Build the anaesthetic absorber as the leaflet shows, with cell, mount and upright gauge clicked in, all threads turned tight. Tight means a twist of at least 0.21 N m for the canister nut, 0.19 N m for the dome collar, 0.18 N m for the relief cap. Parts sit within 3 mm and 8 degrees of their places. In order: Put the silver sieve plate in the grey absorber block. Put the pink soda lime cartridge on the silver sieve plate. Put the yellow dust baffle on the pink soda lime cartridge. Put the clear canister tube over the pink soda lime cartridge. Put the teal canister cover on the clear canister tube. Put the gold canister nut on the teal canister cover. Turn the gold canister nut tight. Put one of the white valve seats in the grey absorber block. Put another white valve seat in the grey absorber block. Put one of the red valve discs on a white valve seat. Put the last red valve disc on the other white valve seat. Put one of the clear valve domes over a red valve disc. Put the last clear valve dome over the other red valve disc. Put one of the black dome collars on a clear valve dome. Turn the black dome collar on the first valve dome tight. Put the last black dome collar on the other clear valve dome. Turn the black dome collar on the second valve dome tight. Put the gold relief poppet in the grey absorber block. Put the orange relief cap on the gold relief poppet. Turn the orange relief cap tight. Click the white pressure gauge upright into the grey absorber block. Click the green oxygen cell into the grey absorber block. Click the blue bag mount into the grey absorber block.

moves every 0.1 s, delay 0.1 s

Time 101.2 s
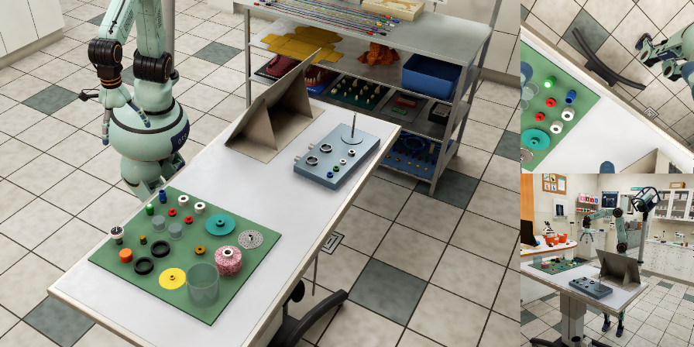C540 R397737595501600499535500594142t500418647i571541647m429541647e413651678

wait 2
B500501499
B500502498
B500503497
B499504496
B499506494
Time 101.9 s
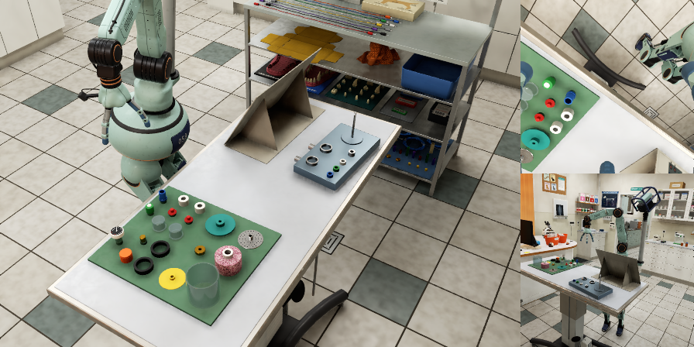C540 R397737596501600500536500593142t500418647i571541647m429541647e414651678

B499507493
B499507493
B499508492
B499509491
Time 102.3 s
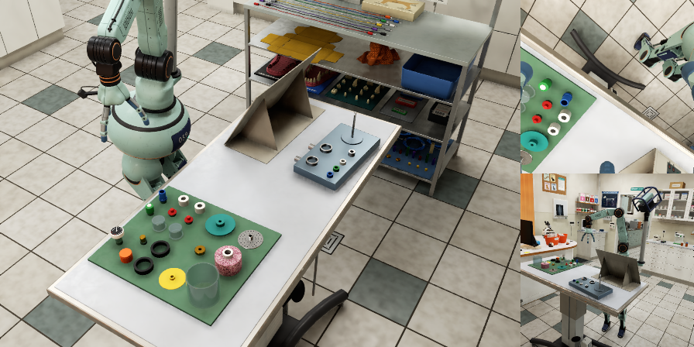C540 R396737599500600499538500593142t500418647i571541647m429541647e414651681

B499511490
B499512489
B499513487
B499513486
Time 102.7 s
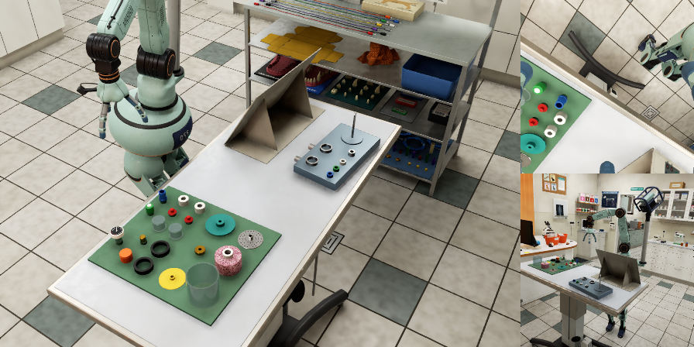C540 R394737604501600500540500592142t500418647i571541647m429541647e415651685

B499514486
B498515485
B498516483
B498517483
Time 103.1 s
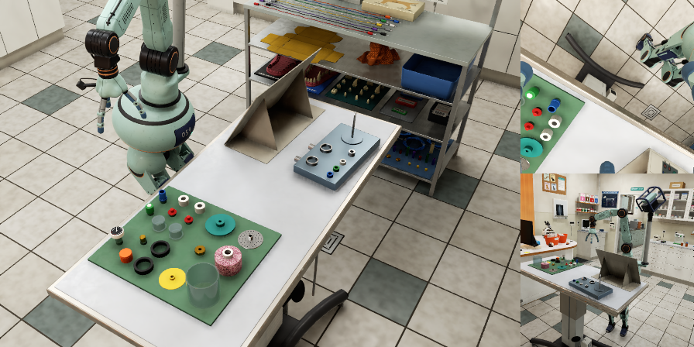C540 R392738610501600500544500590142t500418647i571541647m429541647e416651691

B498519482
B498519481
B498520480
B498521479
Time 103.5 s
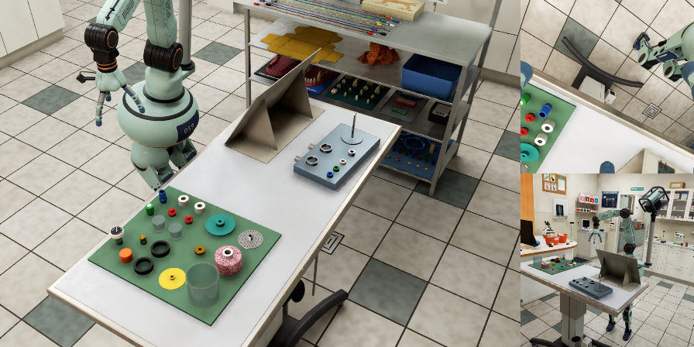C540 R389737619500600499549500587142t500418647i571541647m429541647e418651698

B498522478
B498523477
B498524476
B498524476
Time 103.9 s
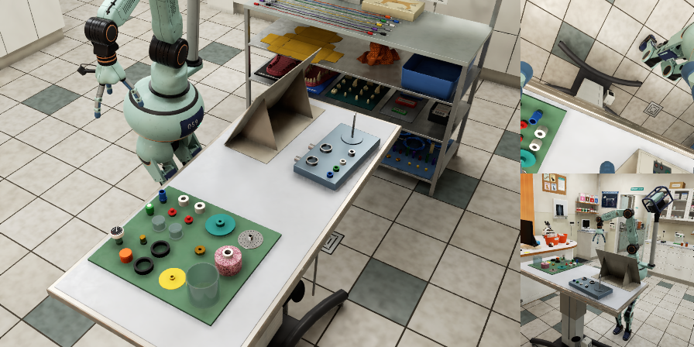C540 R386737630500600499555500584142t500418647i571541647m429541647e420651707

B498525475
B498527474
B497527473
B497528472
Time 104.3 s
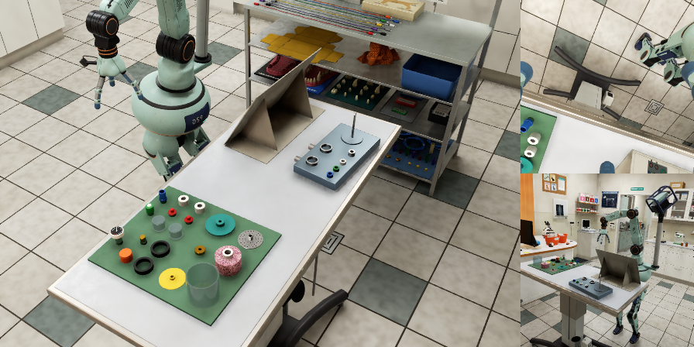C540 R385738642500600499561500579142t500418647i571541647m429541647e424651717

B497529471
B498529471
B498530470
B497531469
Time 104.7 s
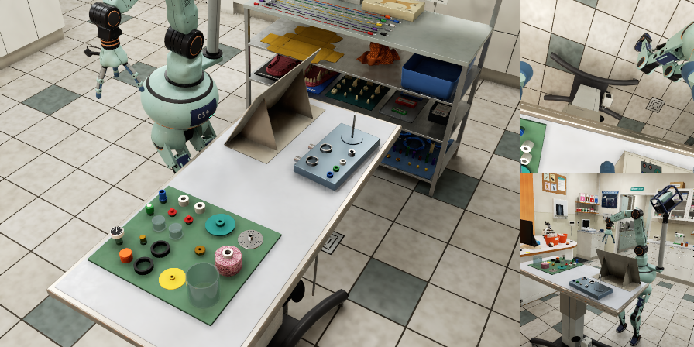C540 R384737657500600499568500574142t500418647i571541647m429541647e430651728

B497531469
B497532469
B497533468
B497533466
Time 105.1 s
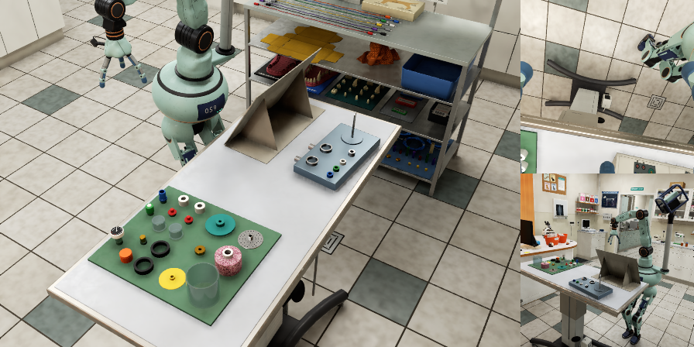C540 R384737673500600499574500567142t500418647i571541647m429541647e436651739

B497534465
B497535466
B497535465
B497536464
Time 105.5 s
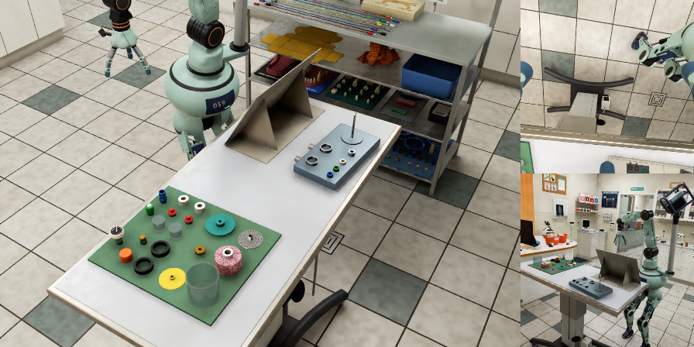C540 R386738690500600499581500559142t500418647i571541647m429541647e445651750

B497537463
B497537463
B497537463
B497538463
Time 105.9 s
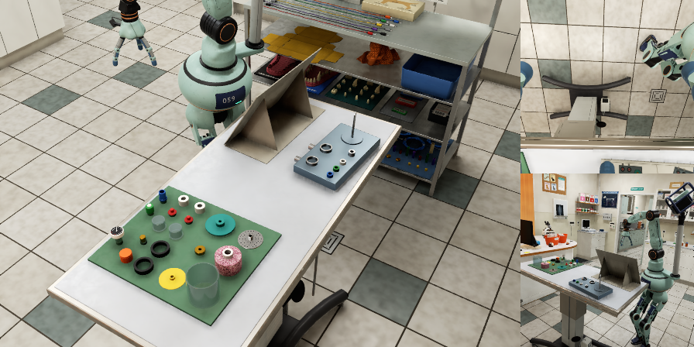C540 R390737708500600499587500550142t500418647i571541647m429541647e455651761

B497539462
B497539461
B497539461
B497539461
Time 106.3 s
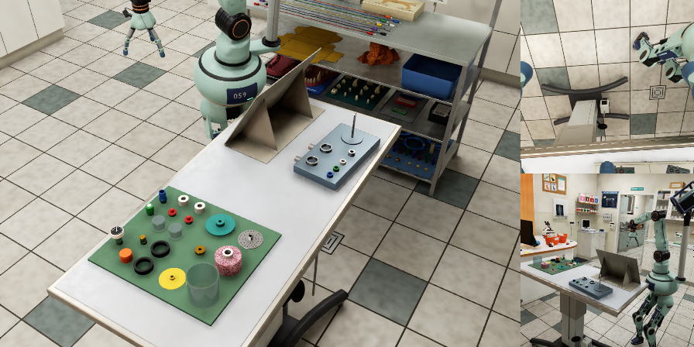C540 R397737726500600499592500539142t500418647i571541647m429541647e468651772

B497540460
B497540460
B497541459
B497541459
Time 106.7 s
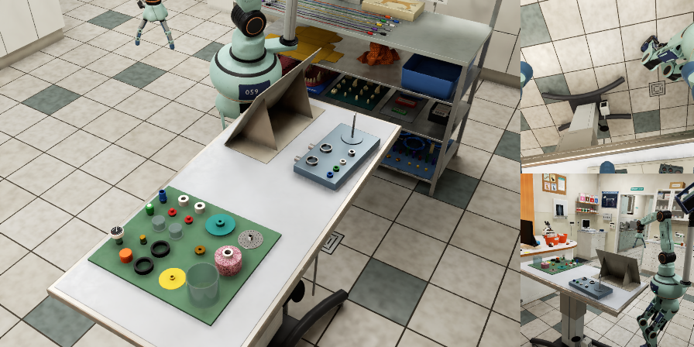C540 R406737744500600499596500528142t500418647i571541647m429541647e482651781

B497541460
B496541459
B496542458
B497541459
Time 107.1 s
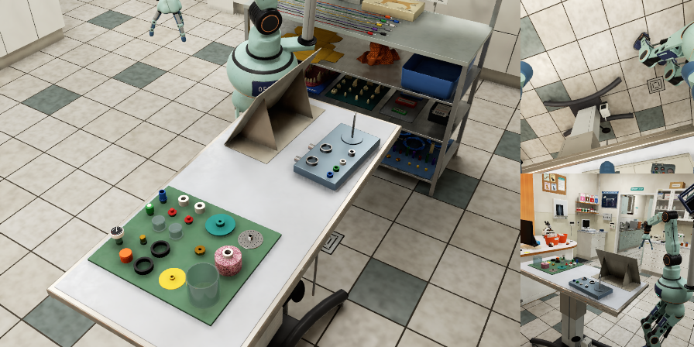C540 R417738761500600499599500516142t500418647i571541647m429541647e497651788

B497542458
B497542458
B497542458
B497542458
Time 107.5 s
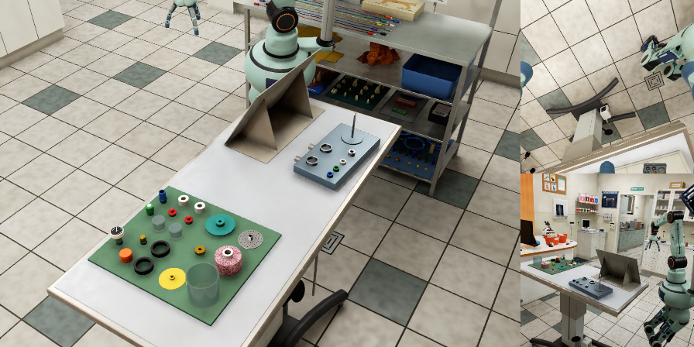C540 R431737777500600499600500503142t500418647i571541647m429541647e513651794

B496542458
B496542458
B497542458
B497542459
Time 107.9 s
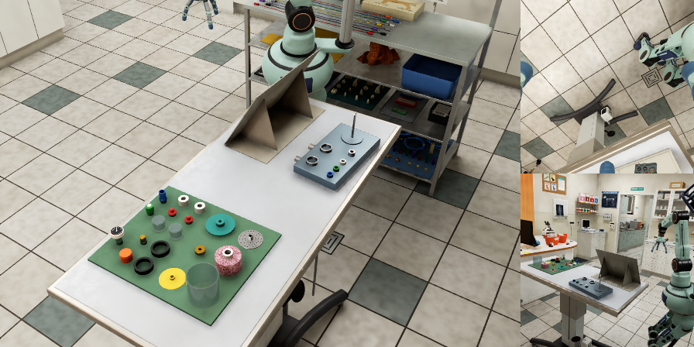C540 R446738792500600499600500490142t500418647i571541647m429541647e530651798

B497542459
B497542458
B497541458
B496542458
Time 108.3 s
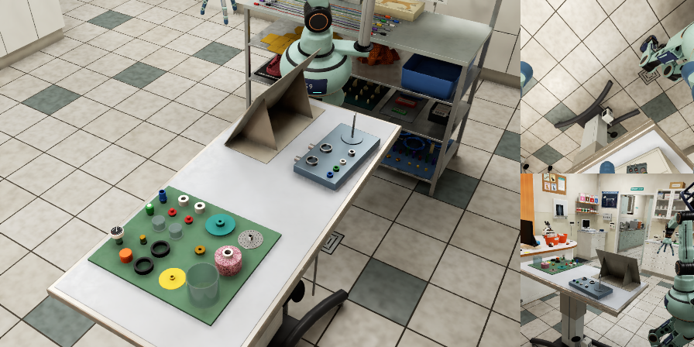C540 R464737804500600499598500478142t500418647i571541647m429541647e548651799

B496542459
B497541460
B497541459
B497541459
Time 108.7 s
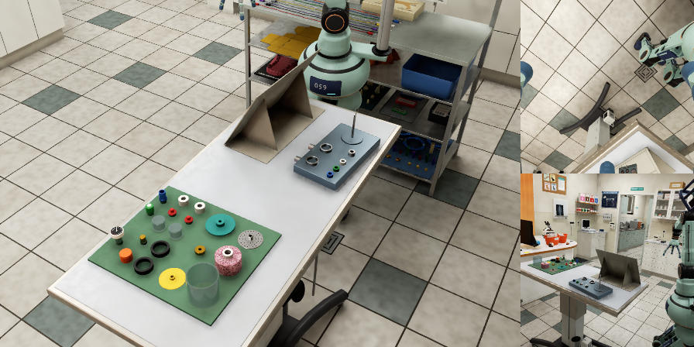C540 R483737814499600499594500466142t500418647i571541647m429541647e565651798

B497541460
B497541459
B497540460
B497539460
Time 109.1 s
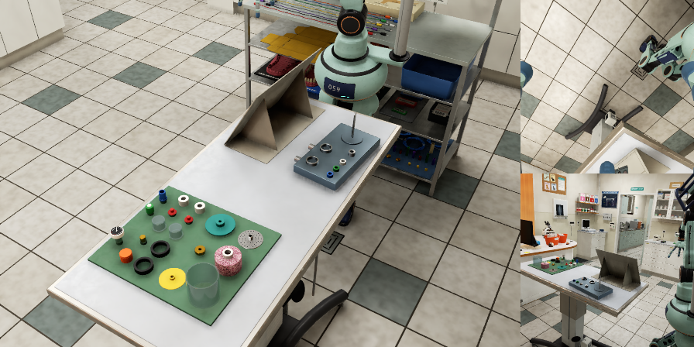C540 R502737821499600499589500455142t500418647i571541647m429541647e582651795

B497539461
B497539462
B496538462
B496538462
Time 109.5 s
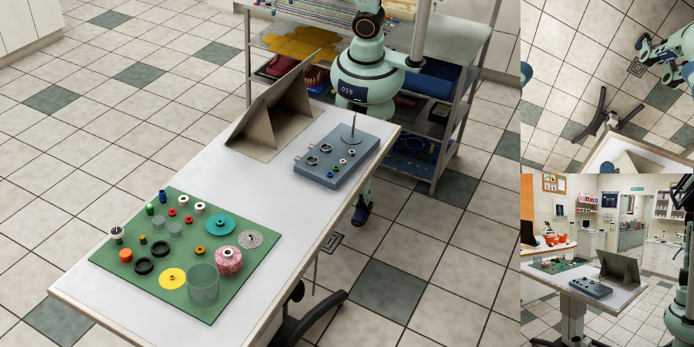C540 R521737825499600499583500445142t500418647i571541647m429541647e598651791

B497538463
B497537464
B497536463
B497535464
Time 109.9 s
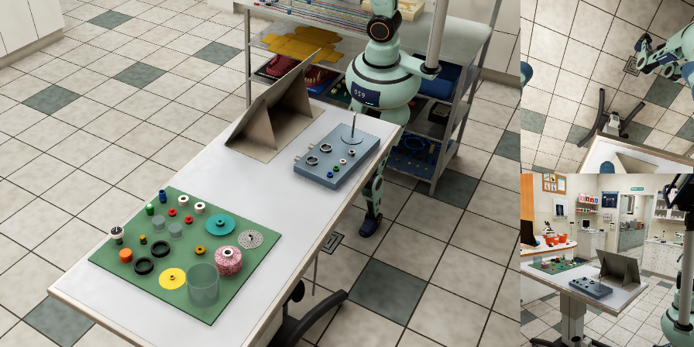C540 R540737828499600500576500435142t500418647i571541647m429541647e612651785

B497536464
B497535466
B497534466
B498533467
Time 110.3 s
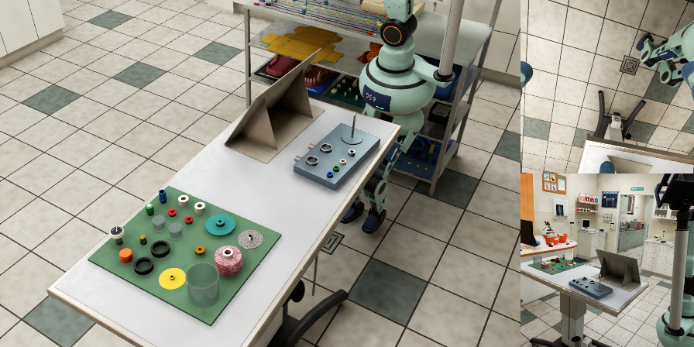C540 R558737828499600500569500428142t500418647i571541647m429541647e625651777

B498533467
B497532468
B497531469
B497531469
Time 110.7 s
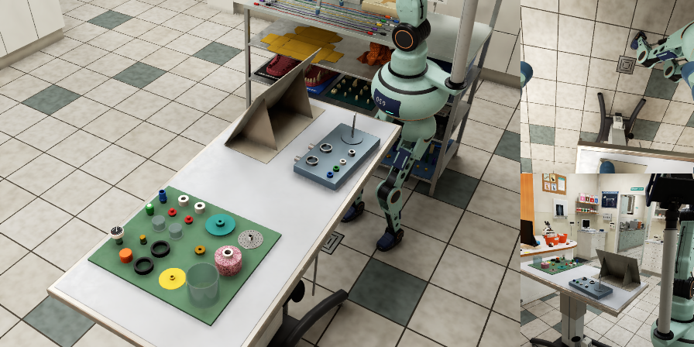C540 R574737826499600500562500421142t500418647i571541647m429541647e636651769

B497530470
B497529471
B498529472
B498528473
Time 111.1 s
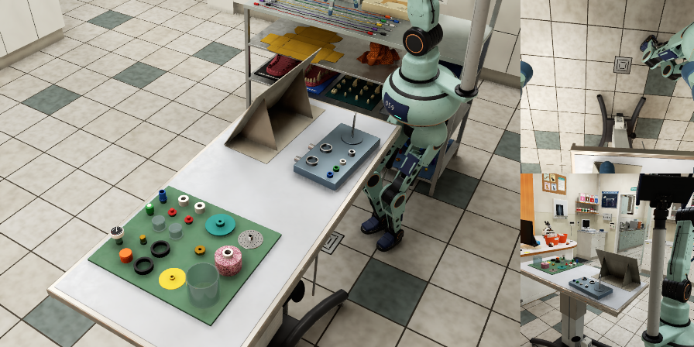C540 R589737823499600500554500416142t500418647i571541647m429541647e646651761

B497527473
B497526474
B498525475
B498524476
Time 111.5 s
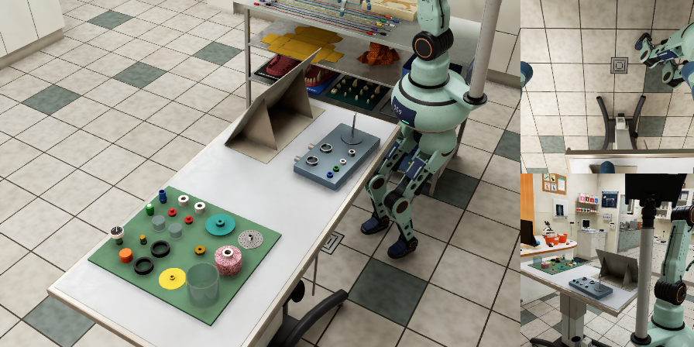C540 R602737820499600500547500412142t500418647i571541647m429541647e654651753

B498523476
B498523477
B498522478
B498521480
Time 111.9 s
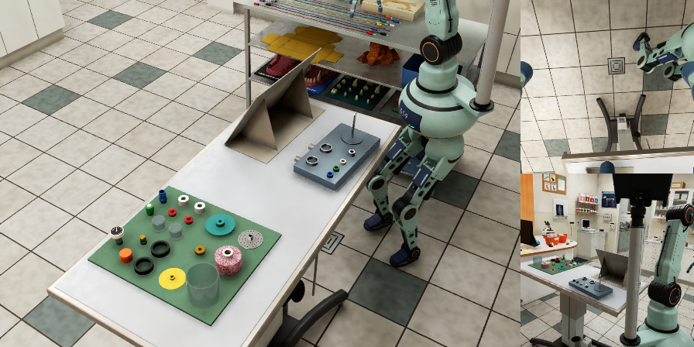C540 R613737816499600500541500409142t500418647i571541647m429541647e660651745

B498519481
B498518481
B498518482
B498518483
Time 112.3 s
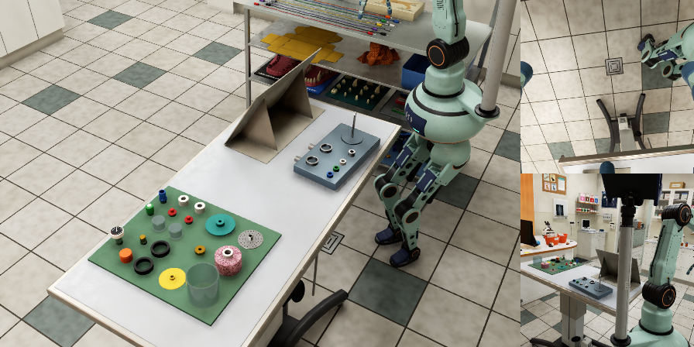C540 R622737812499600500535500406142t500418647i571541647m429541647e665651739

B498516484
B499515484
B499514486
B499513487
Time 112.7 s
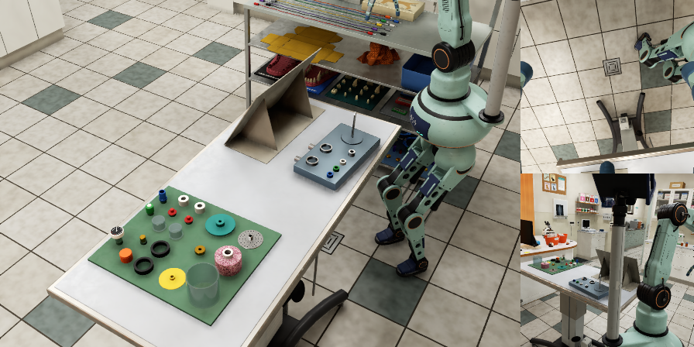C540 R630737808499600500530500405142t500418647i571541647m429541647e668651733

B498512488
B498511489
B499510490
B499509491
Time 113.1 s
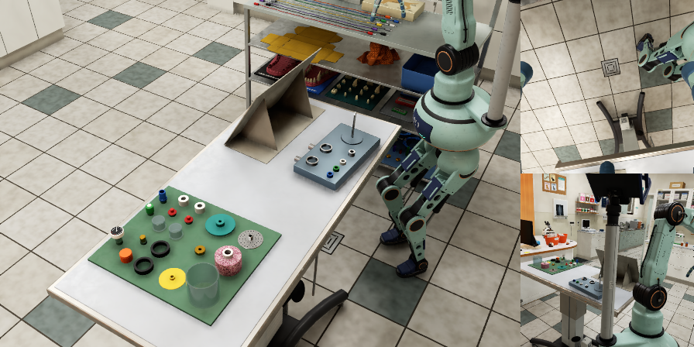C540 R635737805499600500527500404142t500418647i571541647m429541647e671651729

B499508492
B499507493
B500506494
B500505495
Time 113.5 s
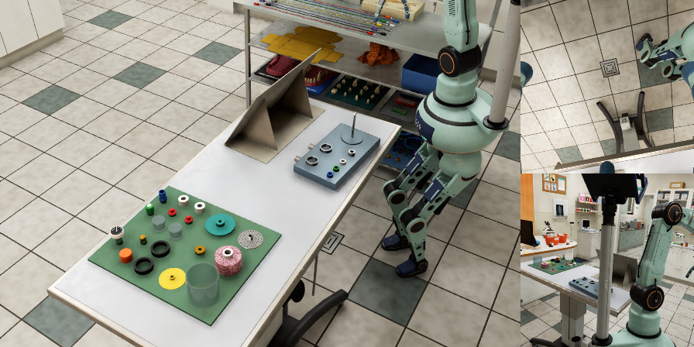C540 R639737803499600500524500403142t500418647i571541647m429541647e673651726

B500504496
B499503497
B499502498
hold
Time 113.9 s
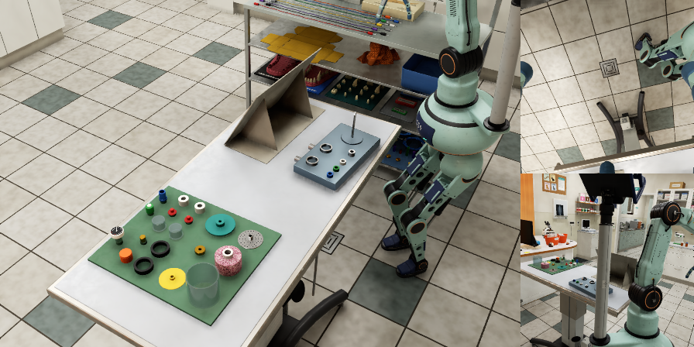C540 R640737801499600500523500403142t500418647i571541647m429541647e673651724

hold
hold
hold
B500502499
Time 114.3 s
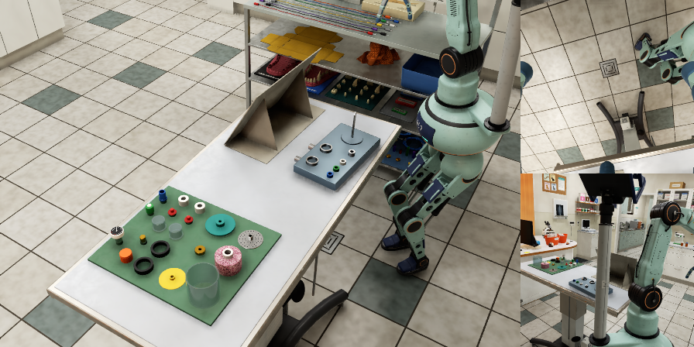C540 R641737801499600500523500403142t500418647i571541647m429541647e674651724

B500503497
B501505496
B501507495
B501509494
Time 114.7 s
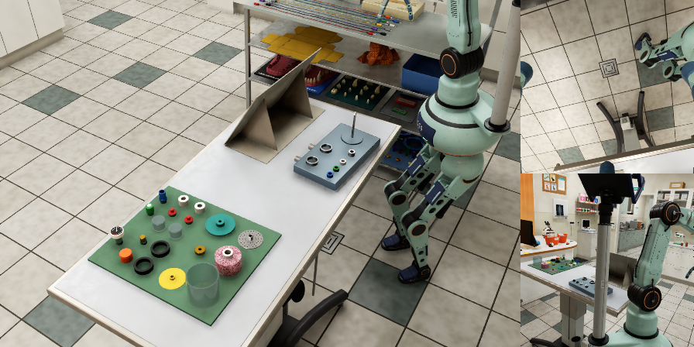C540 R642737801499600500522500403142t500418647i571541647m429541647e674651723

B501510492
B501512491
B501514490
B502516489
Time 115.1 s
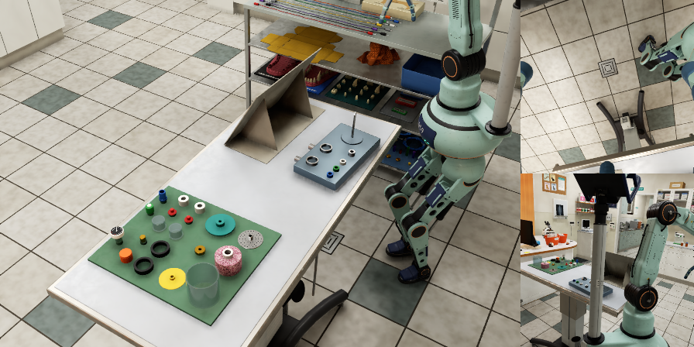C540 R644738797499600500520500402142t500418647i571541647m429541647e675651719

B502517487
B502518486
B503520485
B503522484
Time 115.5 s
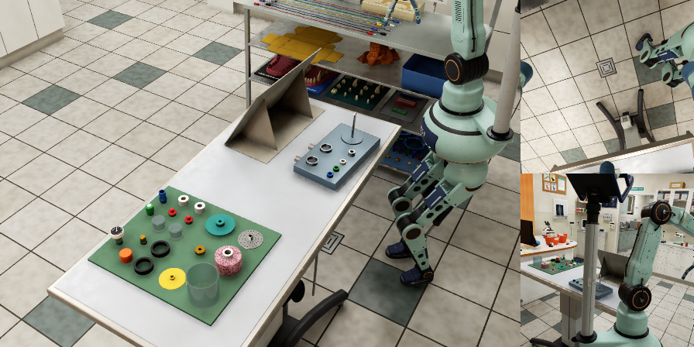C540 R648737792499600500516500401142t500418647i571541647m429541647e676651712

B503524482
B503525481
B503526481
B503527479
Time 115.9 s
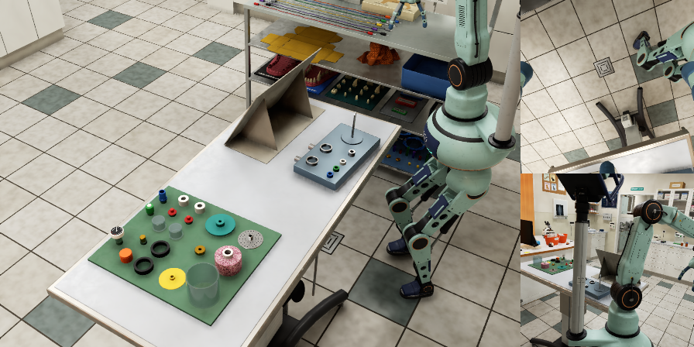C540 R654737783499600500511500401142t500418647i571541647m429541647e677651702

B503528478
B504530477
B504532477
B504533476
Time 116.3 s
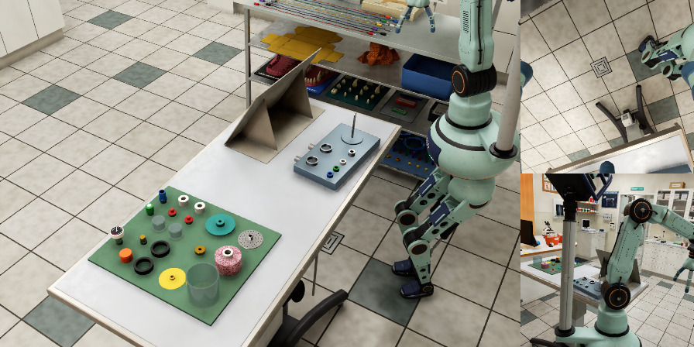C540 R660737773499600500505500400142t500418647i571541647m429541647e678651691

B504533475
B505534474
B505535474
B505536473
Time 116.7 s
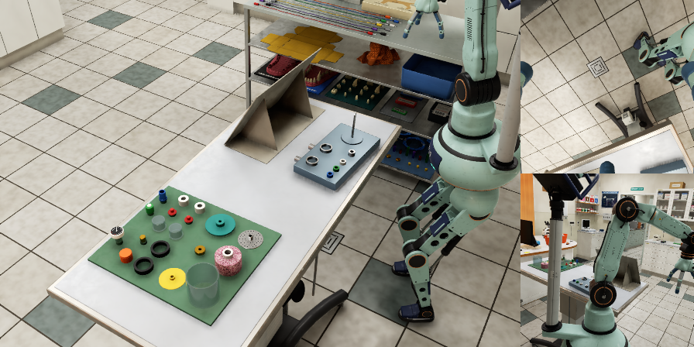C540 R666738760499600500497500400142t500418647i571541647m429541647e677651677

B505537472
B505538472
B505539471
B505539471
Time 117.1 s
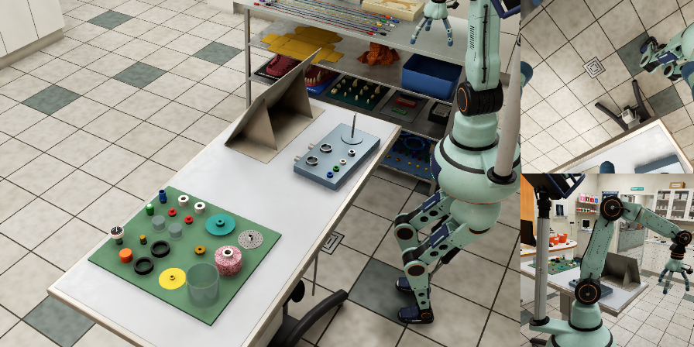C540 R671737746499600500489500401142t500418647i571541647m429541647e676651662

B505539471
B505540470
B505541469
B505541469
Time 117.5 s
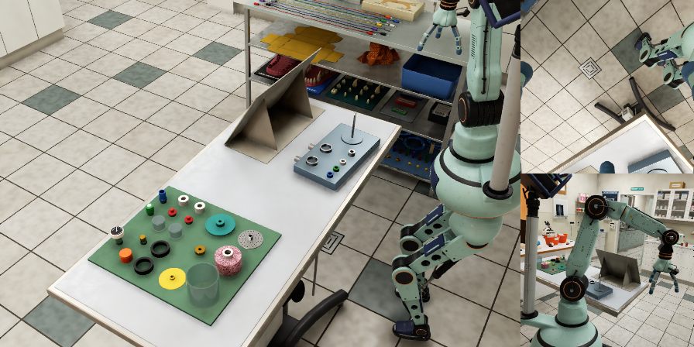C540 R676738730499600500480500402142t500418647i571541647m429541647e673651646

B506541469
B506540470
B506541469
B505541469
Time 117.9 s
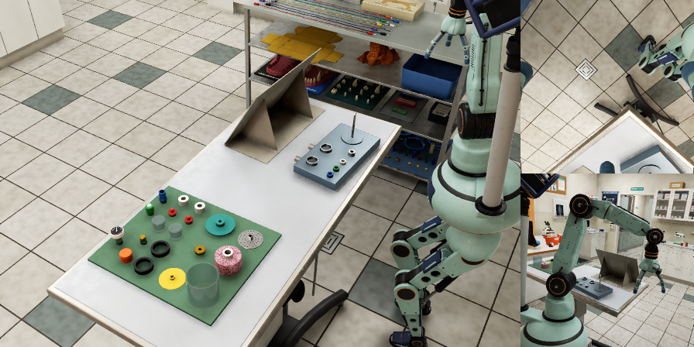C540 R679737713499600500471500404142t500418647i571541647m429541647e668651629

B505542469
B505541470
B506541470
B506540469
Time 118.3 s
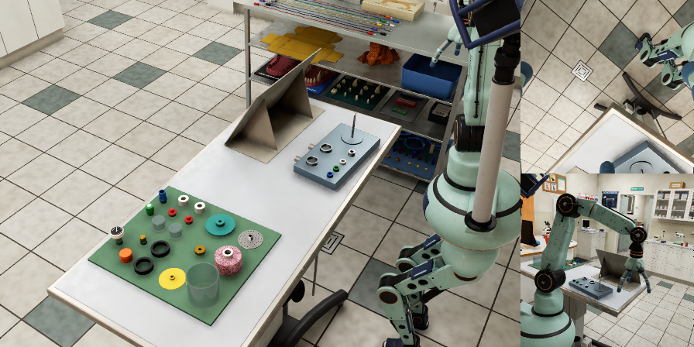C540 R681737695499600501462500407142t500418647i571541647m429541647e662651613

B505540470
B505539471
B505539471
B505538471
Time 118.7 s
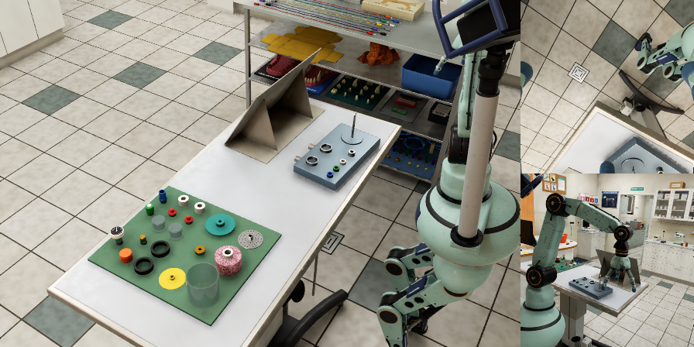C540 R681737679499600501454500411142t500418647i571541647m429541647e655651599

B505537472
B505537473
B505536473
B504535474
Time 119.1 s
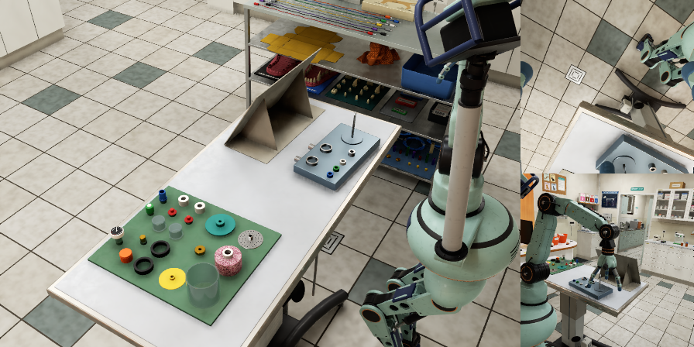C540 R680738663499600501447500415142t500418647i571541647m429541647e647651585

B504534474
B504533475
B504532476
B504531477
